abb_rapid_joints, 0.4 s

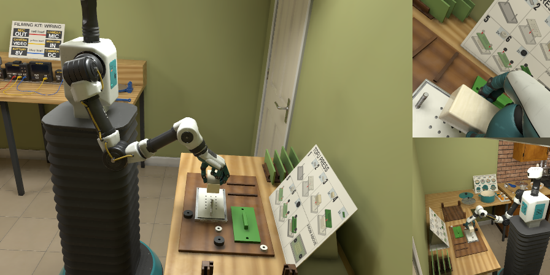R joints 17 5 106 6 -86 -1, 514 -253 132, 0 0 -100, 100 4 0, 42, tips 14 17 124, 24 74 125, 6 74 125, -10 43 56, -22 42 51. Torso joints 462. Base. Camera 497 -1363 816, -2 91 -42, 100 5 6
MoveAbsJ [17.4,5.3,105.7,6.2,-86.0,-0.9], vmax, fine, tool0;
g_MoveTo 42.0;
Set_thumb [14.1,17.3,124.1];
Set_index [23.7,74.2,125.1];
Set_middle [6.0,74.5,125.3];
Set_ring [-10.1,43.1,55.6];
Set_little [-21.9,41.7,50.8];
Set_torso [462.1];
Set_base [0.0,0.0,0.0];

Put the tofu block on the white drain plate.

MoveAbsJ [15.1,5.1,101.6,6.3,-80.2,-2.0], vmax, fine, tool0;
g_MoveTo 27.0;
Set_thumb [14.2,28.3,122.2];
Set_index [22.8,68.6,124.2];
Set_middle [5.6,68.5,123.3];
Set_ring [-10.2,43.4,55.4];
Set_little [-21.5,41.7,50.8];
Set_base [-0.1,0.0,0.0];
